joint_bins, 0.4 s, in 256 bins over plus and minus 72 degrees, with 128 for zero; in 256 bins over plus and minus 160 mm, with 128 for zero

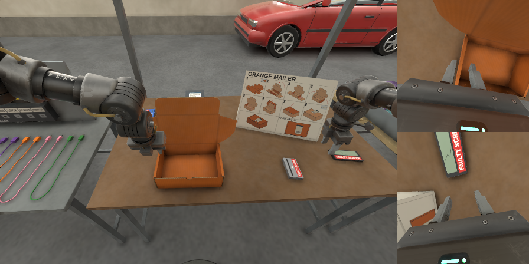R joints 97 51 -125 57 -70 10 18, 542 -628 68, -3 -17 -98, -98 18 0, 54. L joints 108 16 -114 115 -67 -12 2, 527 119 145, 34 -2 -94, -8 -100 0, 30. Torso joints 699. Base. Camera 131 -8 618, 71 -7 -70, -9 -100 0

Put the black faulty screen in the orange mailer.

119 118 105 77 136 164 100 195 128 128 128 128 128 128 128 71 128 128 128 128
